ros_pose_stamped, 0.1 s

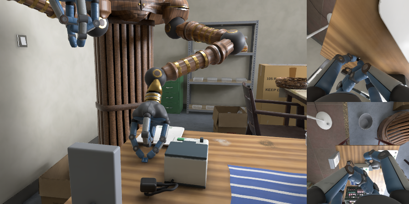R 583 -458 1144, 0 0 -100, 0 100 0, 0, tips 0 35 115, 38 0 179, 0 -8 139, -38 0 179. L 636 -269 785, 43 -38 -82, -61 55 -57, 0, tips 0 -34 115, 17 -3 180, 0 6 139, -10 0 179. Camera 1287 -630 1112, -84 50 -20, 51 86 0
right_pose: {position: {x: 0.5828, y: -0.4583, z: 1.1445}, orientation: {x: 0.001, y: -1.000, z: -0.001, w: 0.001}}
right_gripper: {position: 0.0000}
right_thumb: {thumb_x: 0.0000, thumb_y: 0.0348, thumb_z: 0.1150}
right_index: {index_x: 0.0378, index_y: 0.0000, index_z: 0.1794}
right_middle: {middle_x: 0.0000, middle_y: -0.0076, middle_z: 0.1388}
right_ring: {ring_x: -0.0378, ring_y: 0.0000, ring_z: 0.1794}
left_pose: {position: {x: 0.6357, y: -0.2689, z: 0.7846}, orientation: {x: -0.389, y: 0.871, z: -0.273, w: 0.124}}
left_gripper: {position: 0.0000}
left_thumb: {thumb_x: 0.0000, thumb_y: -0.0343, thumb_z: 0.1149}
left_index: {index_x: 0.0170, index_y: -0.0027, index_z: 0.1797}
left_middle: {middle_x: 0.0000, middle_y: 0.0059, middle_z: 0.1393}
left_ring: {ring_x: -0.0102, ring_y: 0.0002, ring_z: 0.1792}

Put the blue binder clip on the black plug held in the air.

right_pose: {position: {x: 0.5827, y: -0.4581, z: 1.1445}, orientation: {x: 0.001, y: -1.000, z: 0.000, w: 0.001}}
right_thumb: {thumb_x: 0.0000, thumb_y: 0.0341, thumb_z: 0.1210}
right_index: {index_x: 0.0375, index_y: 0.0000, index_z: 0.1795}
right_middle: {middle_x: 0.0000, middle_y: -0.0166, middle_z: 0.1258}
right_ring: {ring_x: -0.0375, ring_y: 0.0000, ring_z: 0.1795}
left_pose: {position: {x: 0.6357, y: -0.2693, z: 0.7895}, orientation: {x: -0.389, y: 0.871, z: -0.273, w: 0.124}}
left_thumb: {thumb_x: 0.0000, thumb_y: -0.0330, thumb_z: 0.1179}
left_index: {index_x: 0.0156, index_y: -0.0027, index_z: 0.1792}
left_middle: {middle_x: 0.0000, middle_y: 0.0087, middle_z: 0.1350}
left_ring: {ring_x: -0.0076, ring_y: 0.0012, ring_z: 0.1778}
